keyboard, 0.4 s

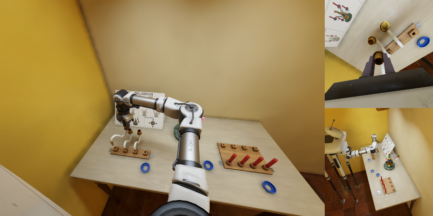R -233 527 480, -9 100 -1, 76 6 -65, 24. Base. Camera 1486, 0 62 79, 100 0 0

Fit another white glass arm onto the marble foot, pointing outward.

> d82 r17 s37 i3 e31 l1 x24
